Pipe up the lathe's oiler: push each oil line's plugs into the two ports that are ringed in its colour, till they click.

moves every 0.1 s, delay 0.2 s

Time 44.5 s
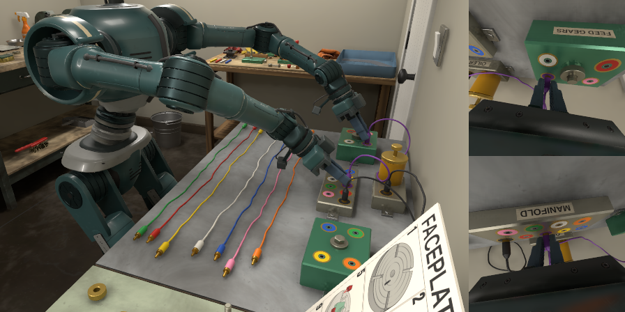C526 R569611443577563489515500599012e479540403 L595604493552579467554499584012e525544571

R500500500500500500509 L500500499500500500509
L500500500
hold
R498499500 L499498502
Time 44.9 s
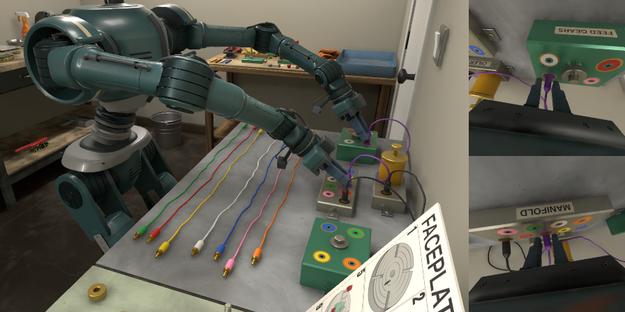C526 R569611443577563489515500599021e479540403 L595604492552579467554499584021e525544570

R489491502 L494491505
R479481503 L487480509
R466471506e489476483 L478468513500501500500
R456466506499498502500e485469480 L473460517502502501500
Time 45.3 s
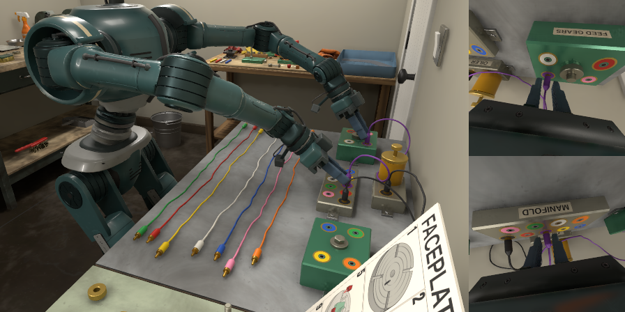C526 R565607444577563489515500599021e477537400 L593600494552579467554499584021e524542574

R450468502495495509500e482461481 L468462522508505503500
R449475496491492515500e481459485 L465469524514509505500
R451487491488489520500e482461490 L464483525520513507500
R453497486487487523500e483467493 L464497525523515508500
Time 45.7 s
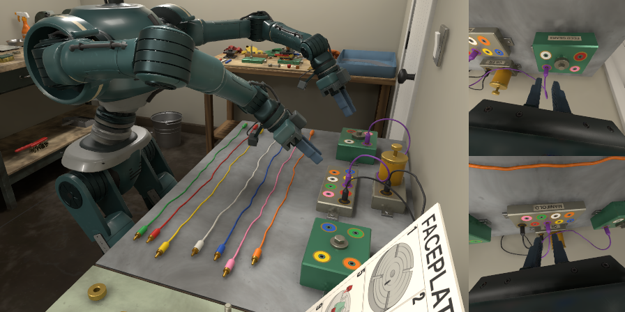C526 R543594444569572489506510599021e470523393 L578584504546585474561491579021e519534584

R455503482486486525500 L464506525524516508500
R455505481486486525500 L465510526524516508500
R455505481486487525500 L465511526524516509500
R455505482486487524500 L466511525525516509500
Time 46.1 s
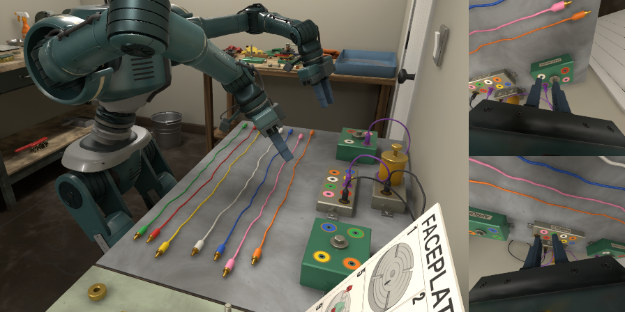C526 R526594438547587485484525595021e464511390 L565585513534594492577477560021e518530586

R455505481486486525500 L466510525525516508500e502493495
R455504480486486525500 L466510525524515508500e502491494
R455504481486486525500 L465510525524515508500e503495493
R455504481486487524500 L465510524524515508500e505498490
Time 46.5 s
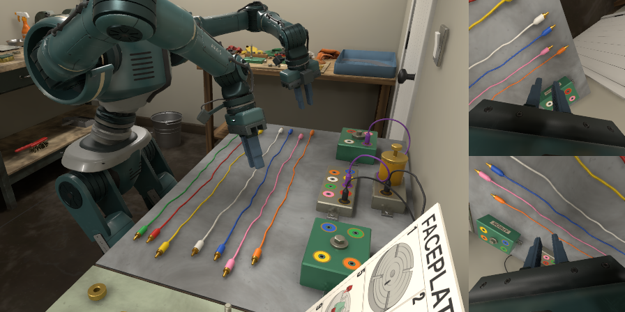C526 R508596430520594473456533584021e461507390 L551589523525595518590471532021e518528585

R456504481486487524500 L466510524524515508500
R456504481486487524500 L467510524524515508500
R456504482486486525500e508510503 L467510524523515508500e506498486
R456504482486487524500e509512503 L467510523523515508500e507492482
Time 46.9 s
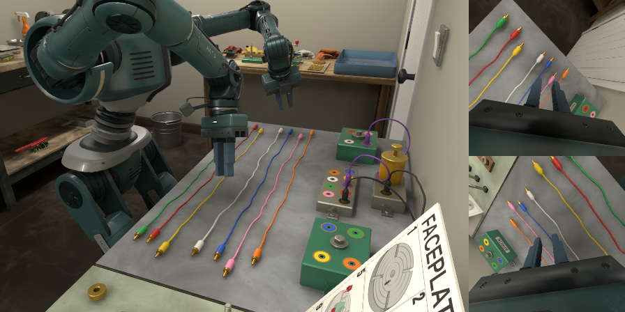C526 R487597421492588454428527564021e462505392 L535594534522585548597477498021e520527581

R457504482486487524500 L468509523523515508500e508494478
R457503482487487523500 L468509522522514507500e509496473
R459504482488488521500 L470511523519512506500e508498474
R461507482490490517500 L473513522516510505500
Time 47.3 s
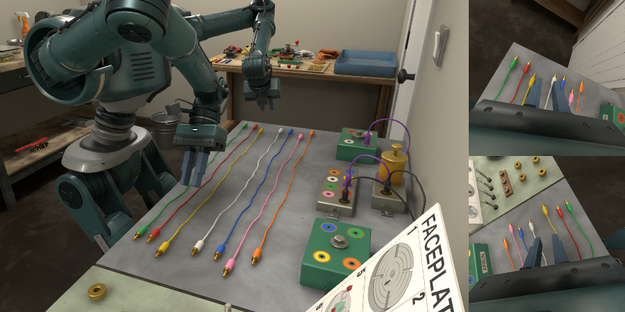C526 R471599414477574437412512547021e466509394 L523597543525571565596490474021e523525573

R467514482493494511500 L480519520510506504500
R475520484496497506500 L487524517505503502500
R486521487499499503500e501523489 L495522512
R494517491500500501500e497524486 L500517507
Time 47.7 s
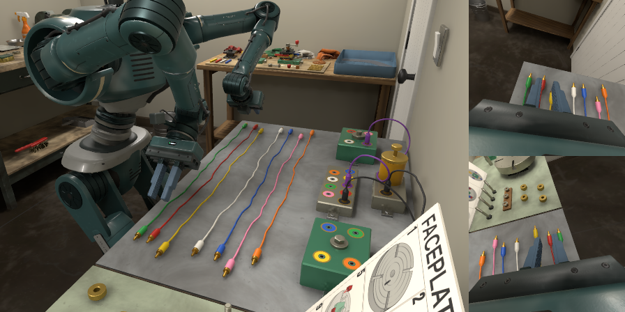C526 R457605406472562427407500536021e470515395 L514606552529561574593500463021e526530568

R498511495e497516490 L502510503
R500506498 L501506502
hold
R500501500
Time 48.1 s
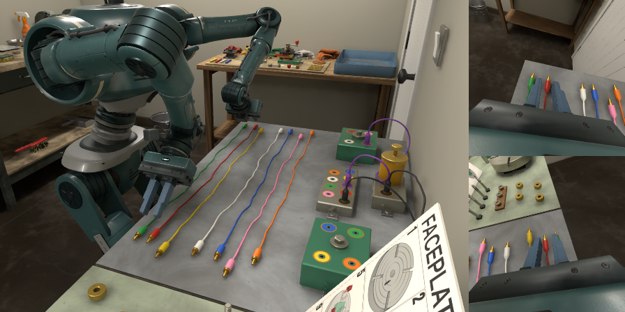C526 R456609404472562427407500536021e469522391 L515609553529561574593500464021e526532568

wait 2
R500501500 L500501500
R502507497 L503506503
R504514494 L507513506
R505517494e499517494 L507516506
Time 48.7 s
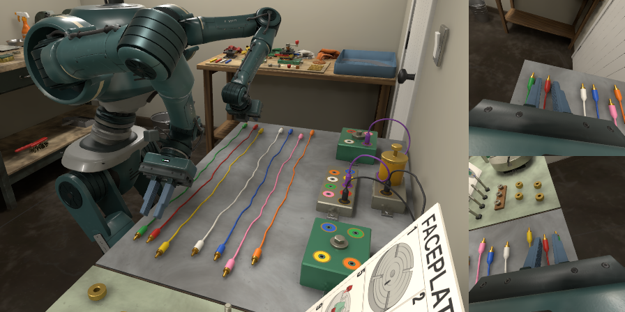C526 R456610404472562427407500536021e469522391 L515610553529561574593500464021e526533568

R503517496e497521491 L504516504500501500500
R502514498e498518494 L502514502
R501512500 L501511501
R500508500 L501508500
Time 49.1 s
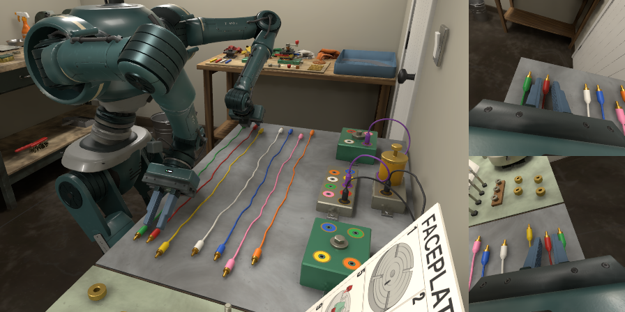C526 R457617402471562427407500536021e469530389 L517616556529561573593500463021e526536568

R500505500 L500505500
R500502500 L499503500
hold
R500503500500500500479 L499503500500500501479
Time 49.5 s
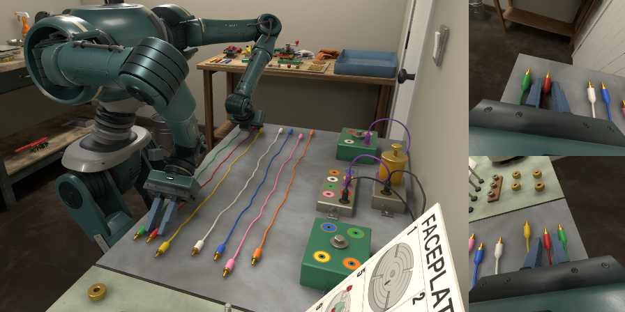C526 R458619402471562427407500536021e469532389 L517619556530561574593500463021e526537567

hold
hold
hold
hold
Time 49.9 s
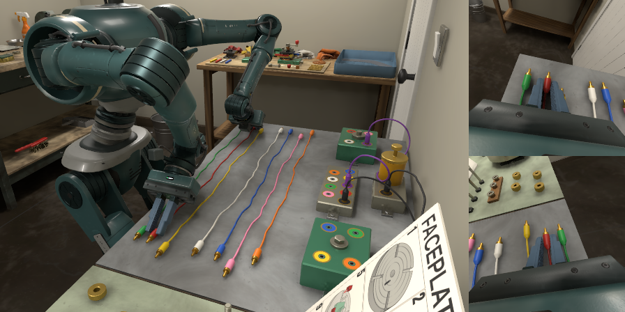C526 R457619402471561426407500536012e470532390 L517619556530560574593501463012e526538567

hold
R502494499503503499500 L502494499497497501500
R504484500505507498500 L503484499494493502500
R509472502508512496500 L506472497491489502500
R514465505509515495500 L509466495490485502500
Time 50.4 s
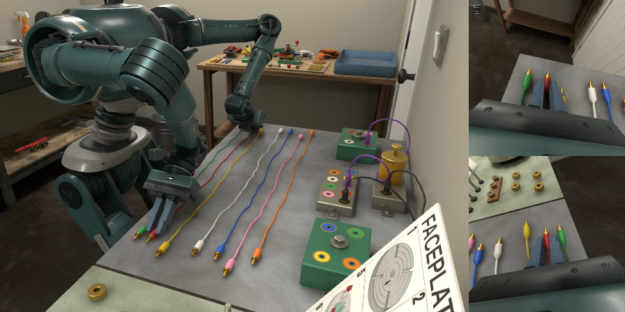C526 R458617402470563429408500539012e467529387 L518617555527562573594500465012e525535571

R521462507510519493500 L514462492488483503500
R526462508511521492500 L517461491487481503500
R529462509511521491500 L520462490486480501500e483481524
R531463510511521490500 L521464489486480500500e486484517
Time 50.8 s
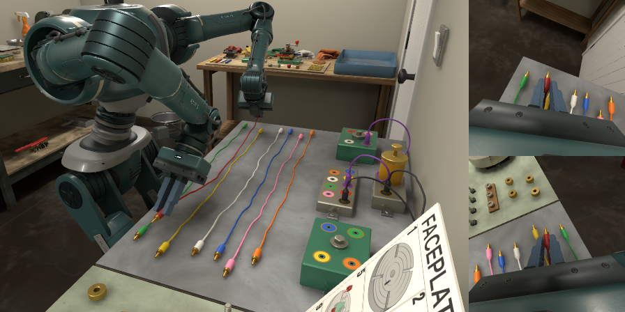C526 R465603404461575446420500559012e455517380 L522603553509574566599500486012e518525584

R534465511510521489500 L524465487486480499500
R537466512508521489500 L526467486486481498500
R540468513507521489500e499487505 L529468484486481497500
R543469515507520488500e504488508 L531470483487482496500
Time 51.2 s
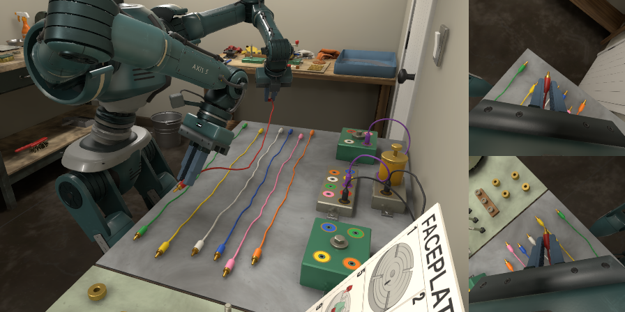C526 R480586410461588474445500583012e449512377 L533586547491588547598500519012e513520590

R546471516506519488500e509489511 L535471481488483495500
R549473518504518488500 L538473479489483495500
R552475519503518489500 L541475477489484495500
R554477520503517489500 L543478476490485494500
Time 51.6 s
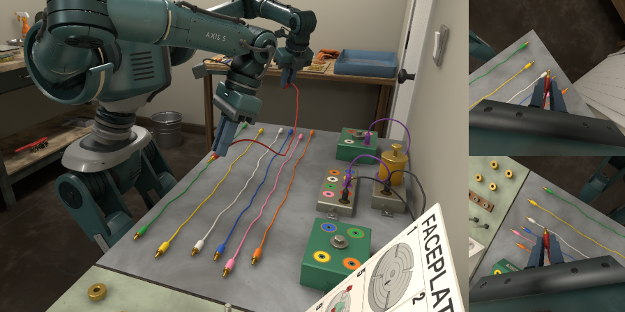C526 R496575415469595490467500594012e452507382 L545575541487594530592500540012e514517587

R557480521502516489500 L544480475491486493500e510491475
R558482522501515488500 L545482475491486493500e511492472
R559487522501514487500 L546485475490487491500e510496474
R559492521500513485500 L545491476489488490500e509500478
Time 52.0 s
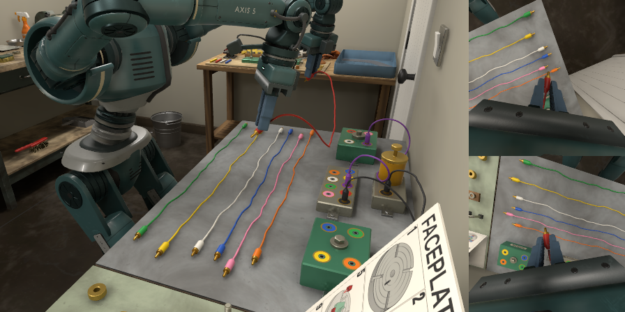C526 R519566424483599499490500600012e463505393 L563566531490598514581500559012e519513577

R558503518499512482500 L542499478487489487500e506504489
R555513515498511478500 L538508481485490485500e502509502
R547526510497508476500 L530519486484493482500e497515519
R539535505496505474500 L522528491483496480500e493520532
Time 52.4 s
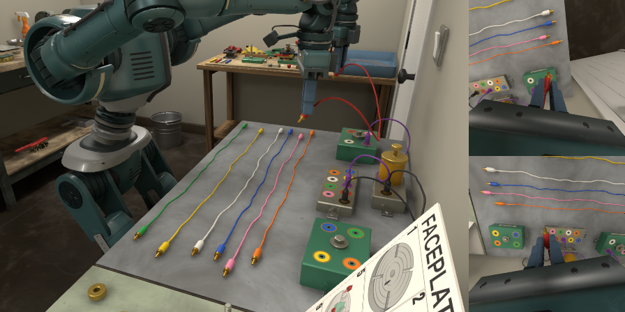C526 R546565433509600499511500599012e472507403 L583564520507600494568500573012e521515571

R531543501496502474500 L514535495483498480500e488522539
R524546499496500475500e501508495 L508538497484500481500
R519547499497499477500e503511497 L505539498485500483500
R515544500497499481500e506521496 L504537499487501485500
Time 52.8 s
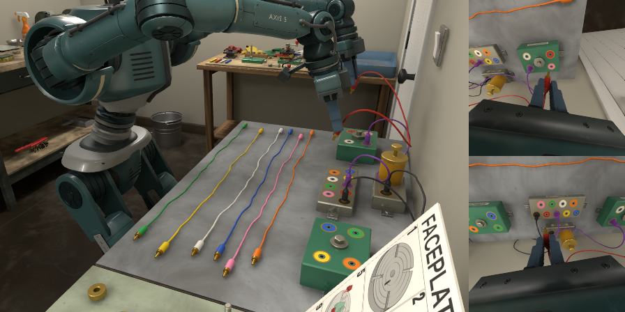C526 R559578434540592494516500599012e473511403 L590575517531592475565500576012e518523585

R509542500498499487500e507530494 L502535500491501490500
R505538499499499493500e506533493 L500534500496500495500
R502530500e505527496 L500528500499500498500
R500521500 L500520499
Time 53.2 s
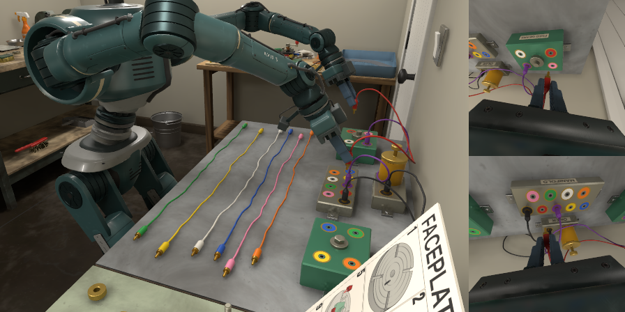C526 R565596434560580491515500599012e475521401 L591590517546580461565500576012e515531591

R499513500 L500513500500500500500
R499507500 L500507500
R500503500
hold
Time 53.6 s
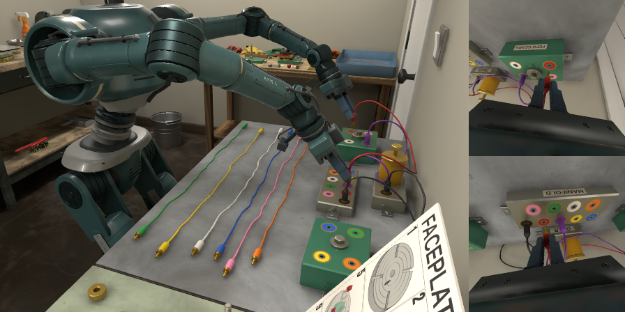C526 R565604434561579492514500599012e476526400 L591598517547579460565500576012e515533590

hold
hold
R500502500 L500503500
R500505499 L500506500
R500508499 L500510500
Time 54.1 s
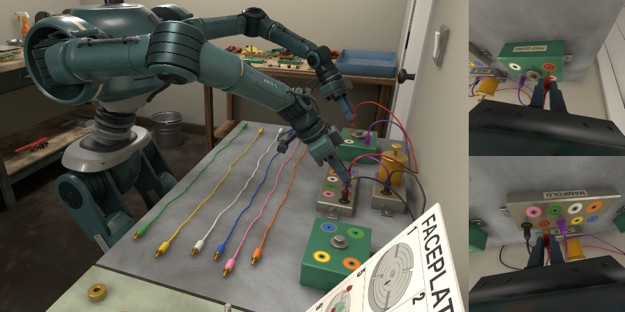C526 R565605434561579492514500599012e476526401 L591598517547579460565500576012e515533590

R500510500 L500511500
R500512501500501501500 L499513501501500501500
R499514501 L500514501
R499517500500500502500 L499519501502500502500
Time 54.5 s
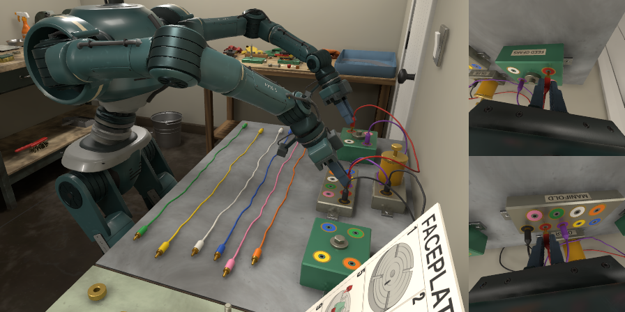C526 R565608434561579491515500599012e477529401 L591602517547579460565500576012e516535590

R499521500501499504500 L499522502502500503500
R498526500501500506500e504510506 L499528502503500504500
R497530500501500506500 L498531503504500506500
R497529500501500506500 L497531503
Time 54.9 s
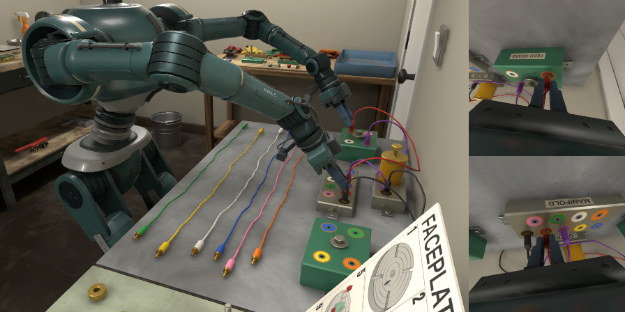C526 R565610434560579492514499599012e478531402 L591604517547579460565499576012e517536589

R497527500501500506500 L498529503
R498517500500500504500 L499519502503500504500
R499507500500500501500 L499509501501500502500
R499504500 L500506501
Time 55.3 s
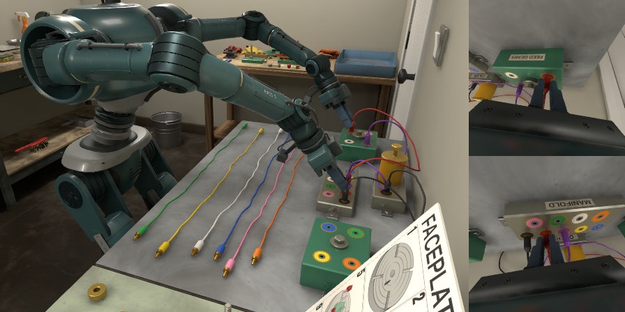C526 R565610434561579491515500599012e478531402 L591604517547578460565499576012e517537589

hold
hold
R500501500500500501500 L500502501501500501500
R500499500500500500500 L500499501
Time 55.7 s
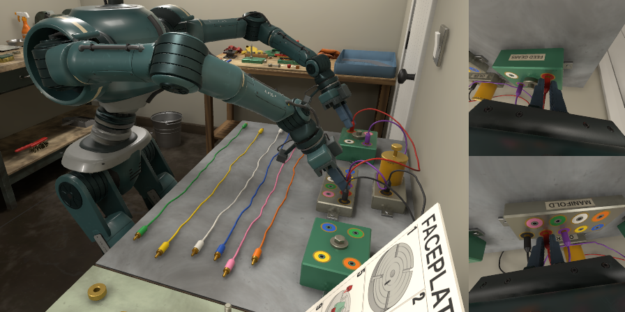C526 R565610434561579491515500599012e477531401 L591604517547579460565500576012e516537590

hold
L500499501500500500500
R500498499
hold
R500498500500500500510 L500499501500500500510
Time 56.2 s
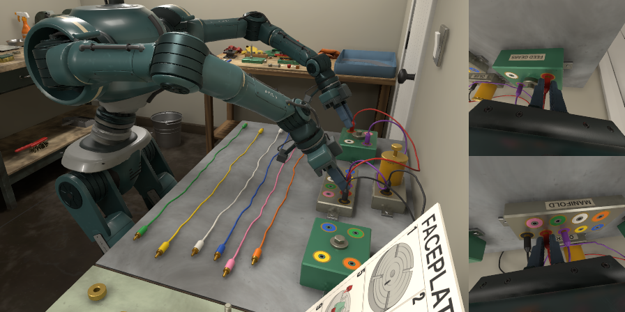C526 R565610434561579491514500599012e477530401 L591604517547579460565500576012e516536590

hold
R499500500
L500500499
R498500500 L499499500
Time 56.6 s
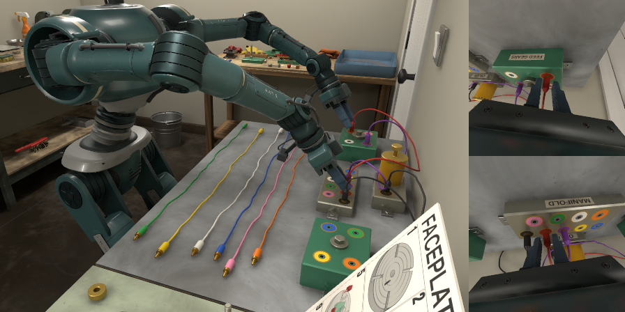C526 R565610434561579492514499599022e477530401 L591604517547579460565500576022e516536590

R492491501 L495491504e496492505
R485480502e492480492 L489482509e490490513
R475466504e486469488 L482470515
R466459505499499502500 L476463520502501500500
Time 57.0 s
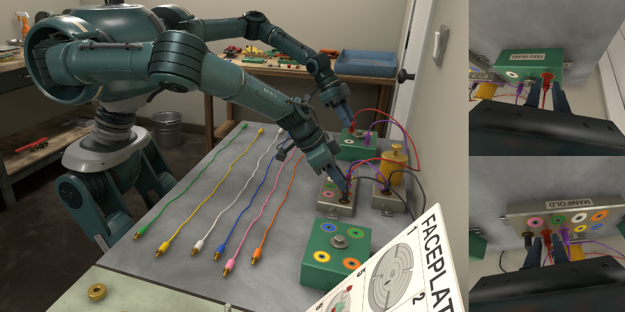C526 R562606435561579492514499599022e476526399 L589600518547579460565500576022e514534592

R457460503496495507500 L471461522507504502500
R451468500492491513500 L467467522514508504500
R450483494490488517500e480471492 L464481520520511505500
R450497491488486520500 L462495518523513506500
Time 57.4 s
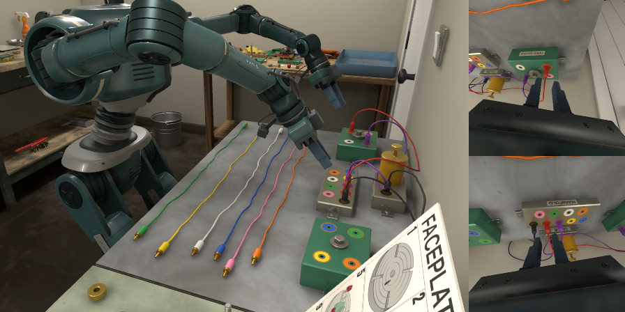C526 R546590435555583491508506599022e467512393 L578585527543583465569494572022e505530602

R450505488488485522500 L461505515524514507500
R450507488487484523500 L461509514525514507500
R450508487487484523500 L462511514525514507500e506491492
R451508487487484522500 L462511514525514507500
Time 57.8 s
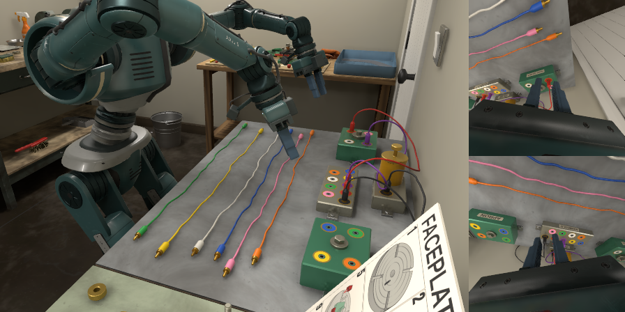C526 R528590432535593486487520597022e461505390 L564584533532593484581481556022e504528603

R451508487487485522500e497492503 L462511513525514507500
R451507487487485522500e500492506 L462511513525514507500
R451507487487485523500e502496505 L462511513525514507500
R451507488488485522500e504507499 L462510513524514507500
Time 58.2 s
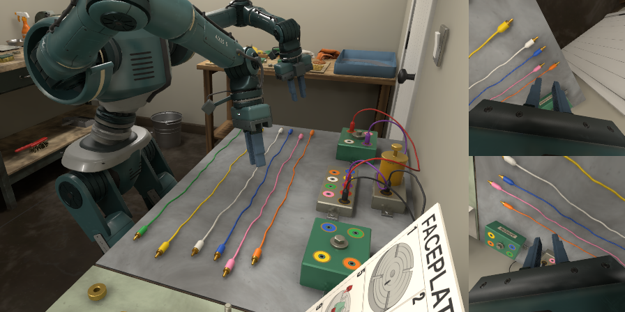C526 R505593425507595471455529585022e459502391 L546589539523596517593474527022e507525599

R452507488488485522500e506510499 L462510512524514507500
R453506487487485522500 L463510512524514506500
R453507487487485522500 L463510512524513506500
R453507488487485521500e512514503 L464510512524513506500
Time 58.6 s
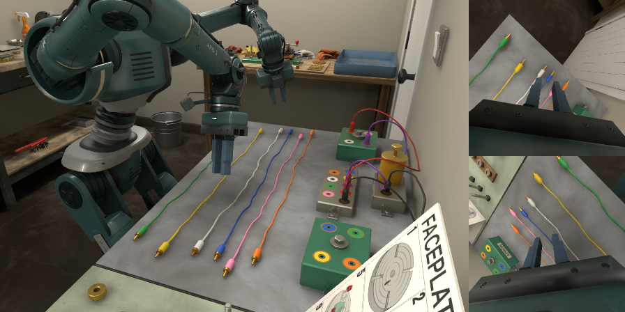C526 R485595420487588454430525567022e461504392 L530593544521587544598478498022e513523592

R453506488488485521500e513517503 L464509512523513506500
R454506488488486521500e516516508 L465509511522513506500
R455507488489487518500 L466511512519511506500
R457509489491489515500 L469515512516508505500e516517463
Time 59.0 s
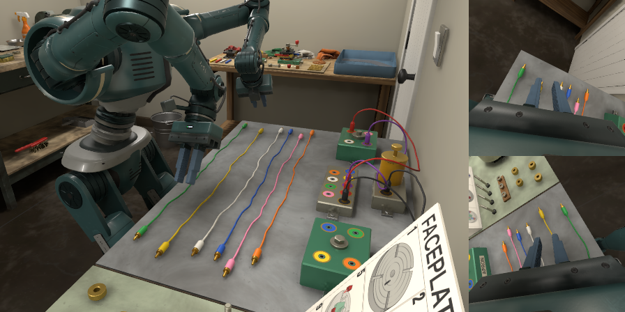C526 R468598416476574437414513549022e467510394 L517596549524573564597488477022e522524577

R464515488494493510500 L477520512510505503500
R473521487497497506500 L485523512505503501500
R485522489 L493521510
R493518492 L499516506
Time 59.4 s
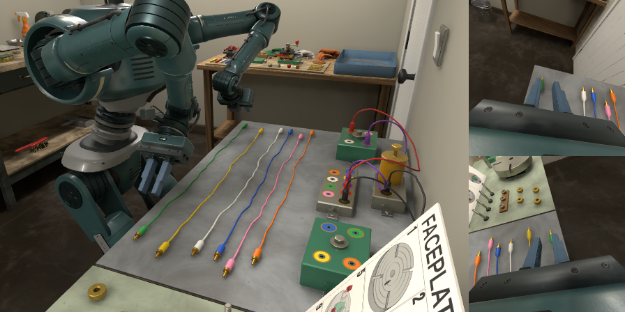C526 R452603411473561426406501535022e472518397 L506603554528560575594500465022e526532566

R498511495500500500500 L502510503
R500506497 L502506502
hold
R500501500
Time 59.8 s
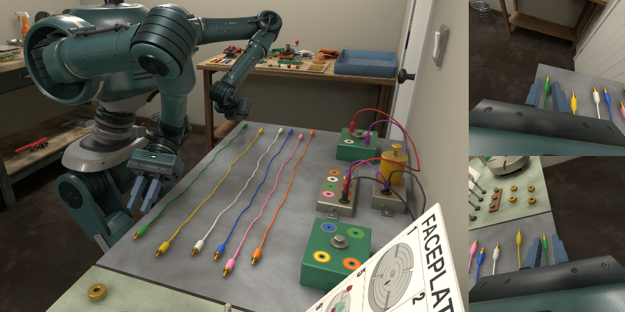C526 R449609407472560425406500535022e473522396 L505609556529560575594500465022e527535566

hold
hold
R503507497e498509495 L503507503
R505514493e495518489 L506514506
R505518492e496519490 L507517506
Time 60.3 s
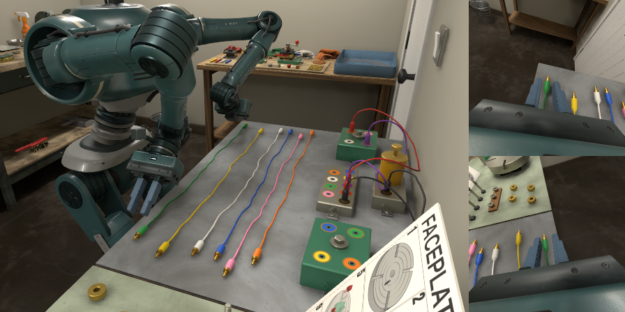C526 R449610407472560425406500535022e472524395 L506610557528560575594500465022e526535567

R503517495e499516495 L505516504
R501514498e502511500 L502514503
R501511499e502509501 L500511501
R500508500e500508498 L500508500500500500500
